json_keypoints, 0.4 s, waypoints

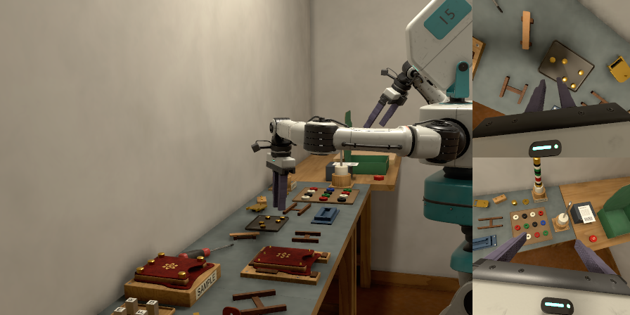R 462 -329 1132, 57 -3 -82, -6 -100 0, 128. L 549 252 919, 5 1 -100, 84 -54 4, 29. Base. Camera -331 1575 1338, 61 -77 -16, -79 -62 -4
{"right": {"points": [393.9, -325.6, 1230.2, 466.6, -255.6, 1131.7, 458.0, -403.4, 1131.6]}, "left": {"points": [542.3, 250.7, 1038.6, 569.4, 239.1, 919.7, 527.9, 265.6, 917.9]}, "base": [0.0, 0.0, 0.000]}

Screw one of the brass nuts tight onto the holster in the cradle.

{"right": {"points": [394.0, -325.7, 1230.1, 466.6, -255.5, 1131.7, 458.2, -403.3, 1131.4]}, "left": {"points": [576.9, 212.1, 1026.2, 599.1, 201.3, 906.2, 554.9, 223.1, 906.2]}}
